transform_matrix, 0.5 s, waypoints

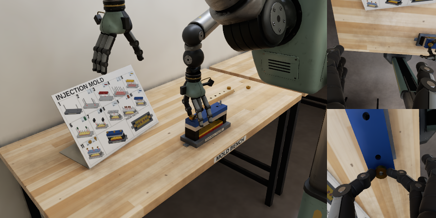R 404 58 133, 1 -1 -100, -99 17 -1, 18, tips 0 -19 145, 23 78 145, 0 16 146, -23 78 145. L 439 350 413, 0 0 -100, 0 -100 0, 126, tips 0 76 145, 23 -74 147, 0 -74 147, -23 -74 147. Base. Camera -247 810 655, 66 -60 -45, -69 -73 -4
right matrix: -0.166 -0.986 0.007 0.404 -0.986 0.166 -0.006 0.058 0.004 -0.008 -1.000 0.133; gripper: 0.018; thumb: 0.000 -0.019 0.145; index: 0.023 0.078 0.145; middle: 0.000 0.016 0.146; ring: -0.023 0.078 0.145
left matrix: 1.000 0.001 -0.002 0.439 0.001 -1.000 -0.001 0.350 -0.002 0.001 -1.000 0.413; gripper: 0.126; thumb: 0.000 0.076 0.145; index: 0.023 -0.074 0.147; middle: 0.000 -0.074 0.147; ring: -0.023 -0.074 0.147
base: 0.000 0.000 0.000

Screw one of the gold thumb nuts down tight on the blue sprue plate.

right matrix: -0.934 -0.356 0.003 0.401 -0.356 0.934 -0.005 0.062 -0.001 -0.006 -1.000 0.133; gripper: 0.003; thumb: 0.000 -0.004 0.139; middle: 0.000 -0.005 0.136
left matrix: 1.000 0.001 -0.001 0.438 0.001 -1.000 -0.001 0.350 -0.001 0.001 -1.000 0.413
